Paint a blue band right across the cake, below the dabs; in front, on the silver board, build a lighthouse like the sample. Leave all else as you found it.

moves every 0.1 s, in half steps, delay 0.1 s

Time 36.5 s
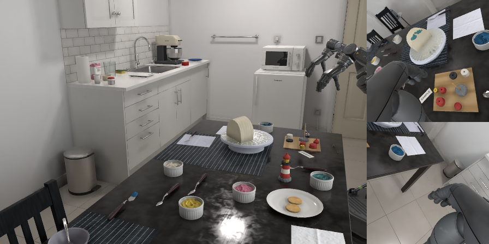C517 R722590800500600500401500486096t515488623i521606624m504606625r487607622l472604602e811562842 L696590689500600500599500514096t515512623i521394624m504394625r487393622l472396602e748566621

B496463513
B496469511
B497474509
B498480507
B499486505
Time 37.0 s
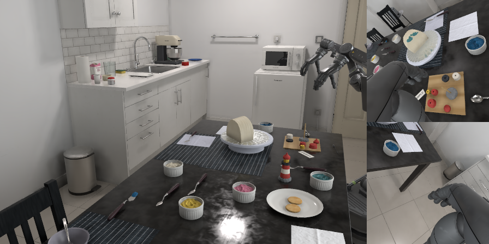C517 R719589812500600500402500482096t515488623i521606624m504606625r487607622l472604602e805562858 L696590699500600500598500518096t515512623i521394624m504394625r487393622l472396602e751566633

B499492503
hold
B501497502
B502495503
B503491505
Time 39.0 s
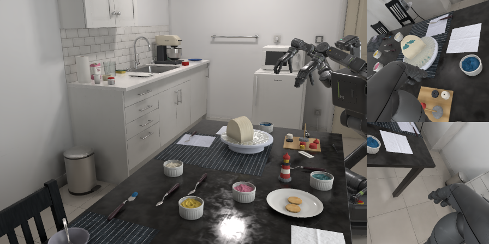C517 R676589839500600500406500465096t515488623i521606624m504606625r487607622l472604602e753562900 L674590725500600500594500535096t515512623i521394624m504394625r487393622l472396602e739566670

B521444527
B522442529
B522440530
B523439530
B523437531
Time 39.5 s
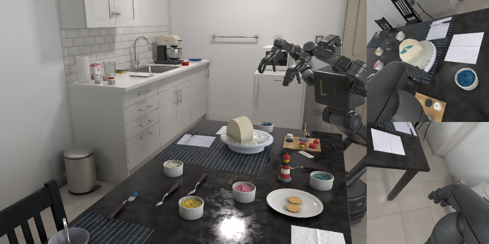C517 R649590851500600500411500455096t515488623i521606624m504606625r487607622l472604602e720562919 L659590737500600500589500545096t515512623i521394624m504394625r487393622l472396602e729566689

B525434533
B525433533
B526431533
B526432534
B526430535
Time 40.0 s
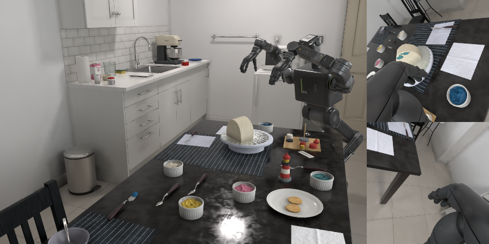C517 R616589861500600500417500445096t515488623i521606624m504606625r487607622l472604602e678562937 L640590749500600500583500555096t515512623i521394624m504394625r487393622l472396602e715566710

B527429536
B527427535
L500498500 B527427536
B527427536
B528428536
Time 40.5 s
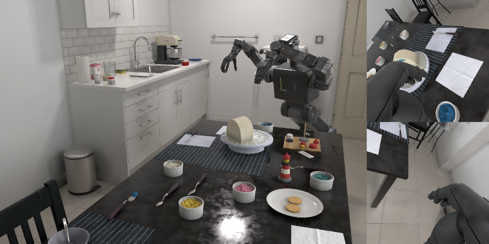C517 R580590868500600500424500435096t515488623i521606624m504606625r487607622l472604602e632562951 L618590760500600500576500565096t515512623i521394624m504394625r487393622l472396602e698566730

B528427536
B528426537
B527427536
B528426536
B528427536
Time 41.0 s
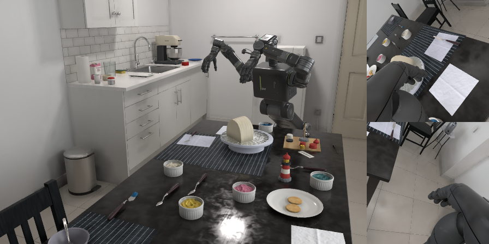C517 R543589869500600500434500425096t515488623i521606624m504606625r487607622l472604602e583562959 L595590767500600500566500575096t515512623i521394624m504394625r487393622l472396602e678566748

B527428536
B527429535
B526430534
B526430534
B525431534
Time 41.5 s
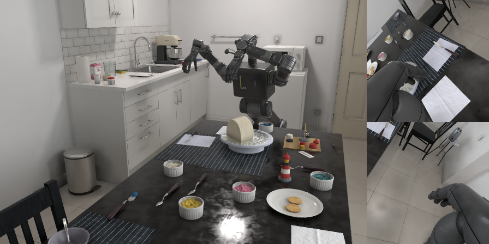C517 R507589866500600500444500417096t515488623i521606624m504606625r487607622l472604602e536562960 L571590771500600500556500583096t515512623i521394624m504394625r487393622l472396602e656566764

B525433533
B525435532
B525436532
B523438531
B522439530
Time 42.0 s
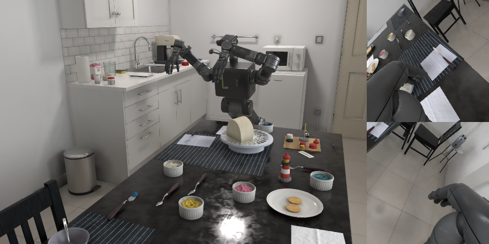C517 R475589859500600500453500411096t515488623i521606624m504606625r487607622l472604602e492562956 L549590772500600500547500589096t515512623i521394624m504394625r487393622l472396602e635566775

B522441529
B521444527
B519447526
B519448526
B518451525
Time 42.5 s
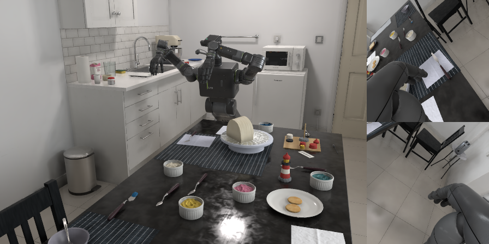C517 R448589851500600500462500407096t515488623i521606624m504606625r487607622l472604602e456562949 L531590772500600500538500593096t515512623i521394624m504394625r487393622l472396602e616566782

B517453523
B516456521
B515459520
B514461519
B512465518
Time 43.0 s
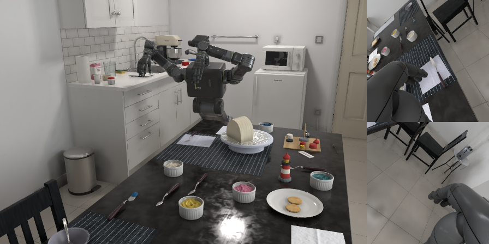C517 R429589843500600500469500405096t515488623i521606624m504606625r487607622l472604602e433562942 L517590770500600500531500595096t515512623i521394624m504394625r487393622l472396602e603566786

B512467516
B511470515
B510473513
B508477511
B507480509
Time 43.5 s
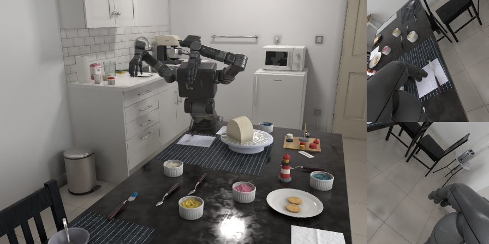C517 R414590835500600500475500403096t515488623i521606624m504606625r487607622l472604602e410562934 L507590768500600500525500597096t515512623i521394624m504394625r487393622l472396602e590566789

B506483508
B505487507
B503490505
B502493503
hold
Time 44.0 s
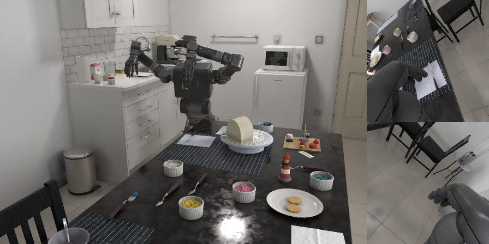C517 R409589832500600500477500403096t515488623i521606624m504606625r487607622l472604602e403562931 L503590767500600500523500597096t515512623i521394624m504394625r487393622l472396602e585566790

hold
hold
hold
hold
hold
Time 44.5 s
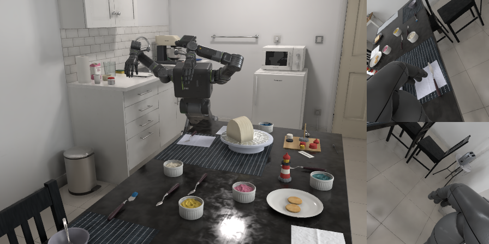C517 R409589832500600500477500403096t515488623i521606624m504606625r487607622l472604602e402562931 L503590767500600500523500597096t515512623i521394624m504394625r487393622l472396602e585566790

B504497499
B512491498
B523482496
B533474494
B541468492
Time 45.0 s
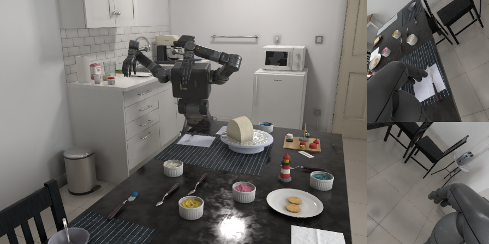C517 R404589829500600500476500403096t515488623i521606624m504606625r487607622l472604602e398562928 L497590763499600500524500597096t515512623i521394624m504394625r487393622l472396602e580566786

B547463491
B550460491
B552459490
B550461490
B546464491
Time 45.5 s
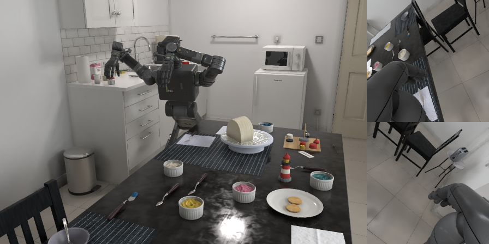C517 R372590811500600500472500404096t515488623i521606624m504606625r487607622l472604602e370562910 L463590741500600500528500596096t515512623i521394624m504394625r487393622l472396602e546566761

B540469493
B531476495
B521484496
B510492498
B506498500
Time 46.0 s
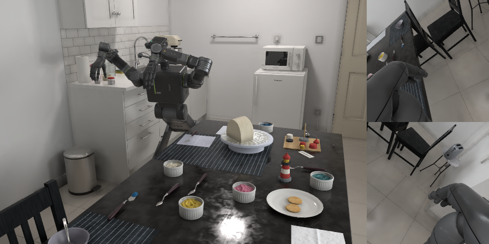C517 R356590802500600500471500404096t515488623i521606624m504606625r487607622l472604602e356562902 L446590731500600500529500596096t515512623i521394624m504394625r487393622l472396602e530566749

B510499504
B520496507
B531493509
B541491511
B549489514
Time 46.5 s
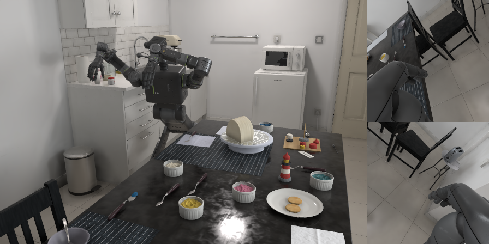C517 R354589793500600500473500404096t515488623i521606624m504606625r487607622l472604602e352562893 L445590723500600500527500596096t515512623i521394624m504394625r487393622l472396602e528566744

B555488517
B561488518
B565487519
B568486520
B568486521
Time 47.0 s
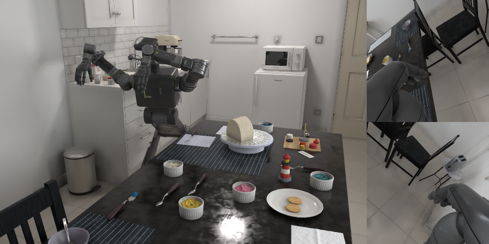C517 R342589754500600500479500402096t515488623i521606624m504606625r487607622l472604602e332562851 L438590690500600500521500598096t515512623i521394624m504394625r487393622l472396602e519566716

B569486521
B567487520
B565487520
B559488518
B552489516
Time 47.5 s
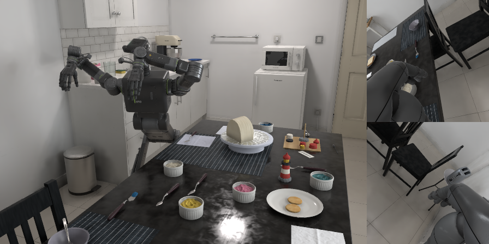C517 R334590713500600501487501401096t515488623i521606624m504606625r487607622l472604602e317562811 L434591657500600501513499599096t515512623i521394624m504394625r487393622l472396602e513566689

B546490514
B538492511
B530494509
B519496506
B509498503
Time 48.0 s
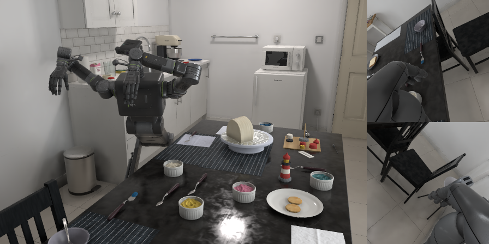C517 R330590691500600501490501400096t515488623i521606624m504606625r487607622l472604602e310562789 L432591639500600501510499600096t515512623i521394624m504394625r487393622l472396602e511566674

B503499503
B501499507
B502498514
B505496521
B507495528
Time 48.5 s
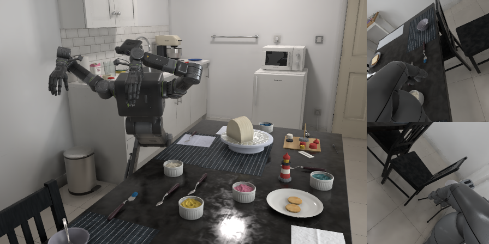C517 R333589687500600500494500400096t515488623i521606624m504606625r487607622l472604602e308562782 L436590639500600500506500600096t515512623i521394624m504394625r487393622l472396602e513566676

B508494535
B509494542
B511492548
B512492554
B513491559
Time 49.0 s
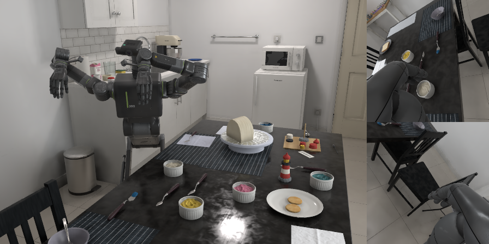C517 R342589668500600500509500400096t515488623i521606624m504606625r487607622l472604602e304562759 L452590636500600500491500600096t515512623i521394624m504394625r487393622l472396602e522566684

B515490565
B516489568
B516489573
B517488577
B518488582
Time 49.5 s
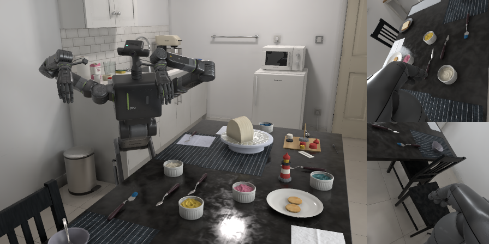C517 R364589641500600500534500406096t515488623i521606624m504606625r487607622l472604602e304562719 L478590637500600500466500594096t515512623i521394624m504394625r487393622l472396602e534566702

B519487584
B519487585
B520487586
B521487588
B521487590
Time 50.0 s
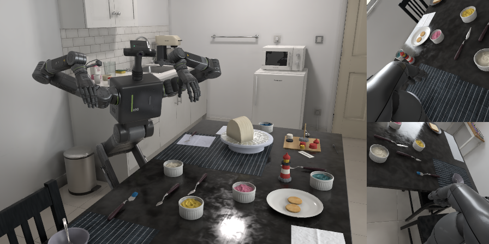C517 R398589616500600500561500421096t515488623i521606624m504606625r487607622l472604602e318562672 L508590648500600500439500579096t515512623i521394624m504394625r487393622l472396602e542566726

B520487590
B520487590
B520487588
B519487585
B519487584
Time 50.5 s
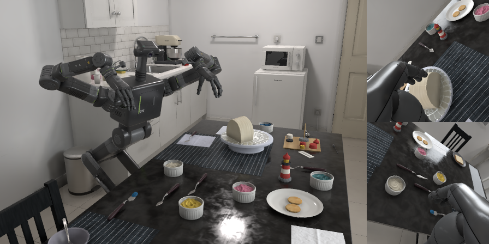C517 R436589604500600500581500441096t515488623i521606624m504606625r487607622l472604602e340562639 L533590665500600500419500559096t515512623i521394624m504394625r487393622l472396602e543566748

B518488580
B518488577
B517489574
B516489571
B514490565
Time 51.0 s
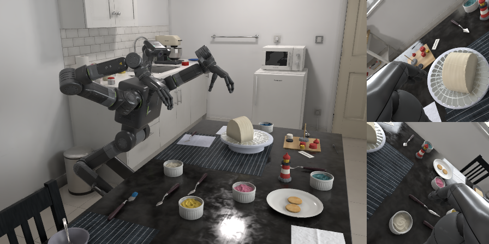C517 R479589603500600500595500469096t515488623i521606624m504606625r487607622l472604602e380562604 L552590691500600500405500531096t515512623i521394624m504394625r487393622l472396602e536566775

B513491560
B512492554
B511492549
B510493543
B508494536
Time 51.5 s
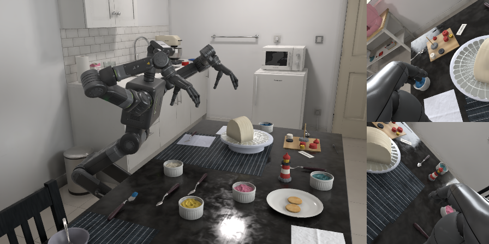C517 R503589609500600500599500486096t515488623i521606624m504606625r487607622l472604602e403562593 L559590708500600500401500514096t515512623i521394624m504394625r487393622l472396602e529566787

B507495530
B505496523
B503497516
B501499509
hold
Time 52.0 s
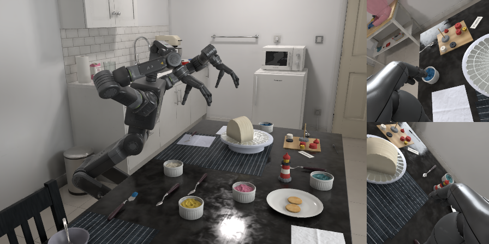C517 R514589613500600500600500495096t515488623i521606624m504606625r487607622l472604602e419562588 L562590717500600500400500505096t515512623i521394624m504394625r487393622l472396602e524566794

hold
hold
hold
hold
Rr500499500
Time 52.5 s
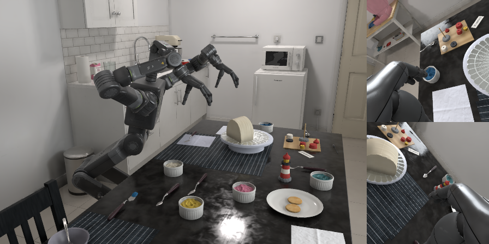C517 R514589613500600500600500495096t515488623i521606624m504606625r487607622l472604602e419562588 L562590717500600500400500505096t515512623i521394624m504394625r487393622l472396602e524566794

Ri501500500m501500500r500482501l500495503
Ri502500500r501452490l503467506
Ri502500500m502500500r502438461l507440489
Rr502456449l507442460
Rr501482461l502470454
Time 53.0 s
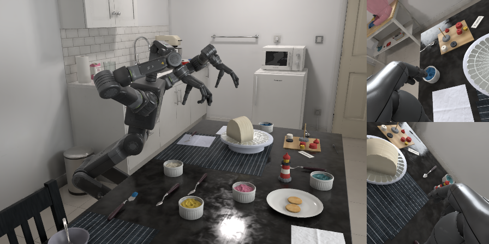C517 R514589613500600500600500495096t515488623i523606624m506606625r489542587l478544592e419562588 L562590717500600500400500505096t515512623i521394624m504394625r487393622l472396602e524566794

Rr501498480
Rl501502489
Rr500500495l501500496
Rr500500498l501500498 Lt514491502i501494498m500497500
Lt545464498i502482491m500486497r499494498l499499499
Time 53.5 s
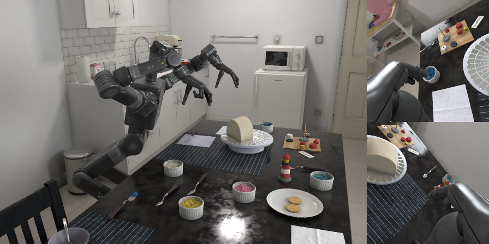C517 R514589613500600500600500495096t515488623i523606624m506606625r490540566l479539560e419562588 L562590717500600500400500505096t518511624i521393624m504393625r487393622l472396602e524566794

Lt559434481i504473484m500477494r498484493l497496498
Lt542414461i505470477m500466485r496469483l493489492
Lt502418453i503480483m500471484r496475485l489481483
Lt480446468m500478484r497480484l492487488
Lt481476486m501490491
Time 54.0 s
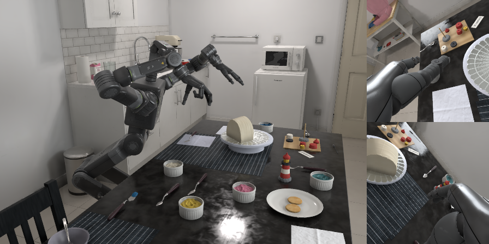C517 R514589613500600500600500495096t515488623i523606624m506606625r490540566l479539560e419562588 L562590717500600500400500505034t568405579i526361602m504352607r483361604l462381590e524566794

Lt490494499i501500500m501503502r500496495
Lt494505509i502510509m500547523r501522515l499505504
Lt489513515i503521515m500597505r504575518l505540516
Lt481519515i503519513m501600458r507602481l514575497
Lt479516509i501518509m502561439r506577445l516573462
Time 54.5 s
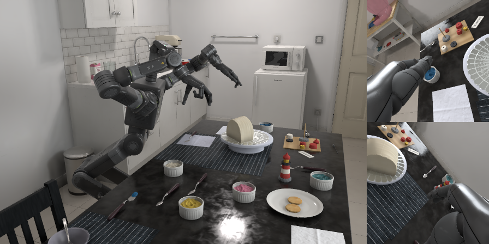C517 R514589613500600500600500495096t515488623i523606624m506606625r490540566l479539560e419562588 L562590717500600500400500505000t551407588i528376614m504424623r485407621l465405605e524566794

Li500511505m501516455r504533446l505541450
Lr501504474l505508468
Lt499503502m500500495r500500493l504499491
R497496500t500502501i501495501m500498500 Lt500503501r500499495l501499496
R488494489499500498500t500507501i501489501m500492500 L503502497500502500500
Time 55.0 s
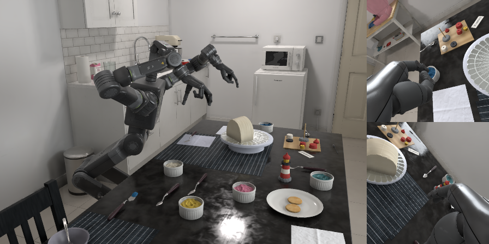C517 R514589613500600500600500495096t515488623i523604625m506606625r490540566l479539560e419562588 L562590717500600500400500505000t534421595i529390621m506460564r490463561l478464557e524566794

R475490471499500496500t500511501i500486501m500488500 L508510491l500500498
R459484443496502493500t500512501i500488500m500488500 L516520479500506500500t499500500l500499499
R443482420495504491500t500512500i500489500m500488500 L522528471500508500500
R431486403495504491500t500512500i500489500m500488500e432558516 L530538461500510503500
R427492399496504493500t500512500i500488500m500488500e434554522 L536544456500512503500
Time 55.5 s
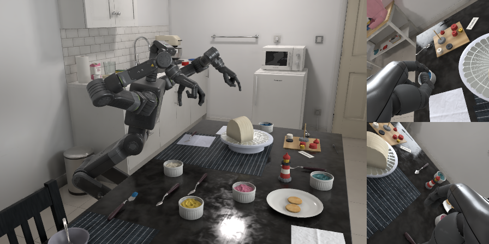C517 R506587599505600498600494493069t515504625i524586626m506590625r490540566l479539560e411571588 L566595712499600500400499509000t533422595i529390621m506460564r490463559l478462555e526568791

R426502397495506494500t500512500i500488500m500488500e440552525 L540550451498512501500
R426510397495506494500t500511500i500488500m500488500e447550524 L541550449500512500500
R425520399496508495500t500510500i500494500m500488500 L541550449500512500500
R425528399497508497500t500509500i500495500m500495500 L543548448499512498500
R427538402497508500500t500503500m500495500 L543550448499512498500
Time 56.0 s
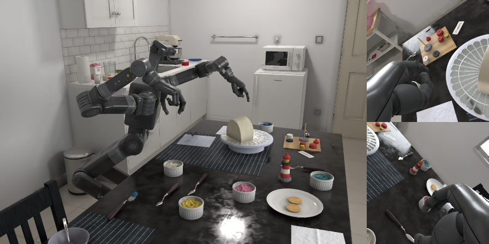C517 R487590572511599495599488488035t515521625i524570626m506571625r490540566l479539560e396584594 L576608699497600501402497520000t533422595i529390621m506460564r490462559l478462554e531575780

R429544403497510500500t500504500 L543550448499512498500
R431550406498510501500t500504499i500497499m500496499l500500499 L541550447499510498500
R432554411498510501500t500501500i500500499m500499500 L540550448499510498500
R433560412500510503500t500501500i500501500 L540550448499510498500
R435566414500512503500m500501500 L541550449499510498500e504526439
